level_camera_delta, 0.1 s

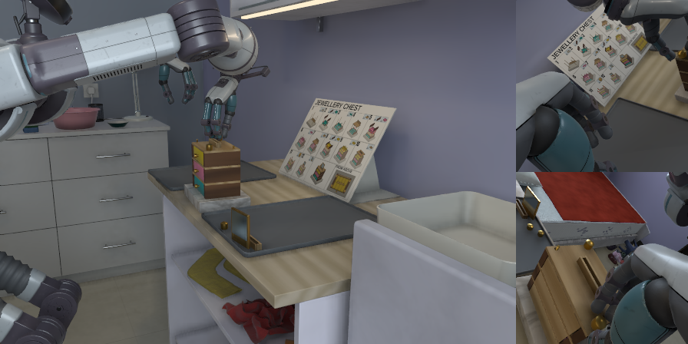R -113 202 1360, -6 100 0, -52 -3 -85, 22, tips 21 37 153, 34 79 154, 9 80 155. L -274 118 1597, 5 100 0, -100 5 8, 28, tips 22 -34 153, 34 -83 155, 9 -82 154. Base. Camera 388, 0 23 97, 100 0 0

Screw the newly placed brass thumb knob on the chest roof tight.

R501502500499476500501t500500500m500500500 L501500500500500500501t500500500i500500500m500500500 B500500500
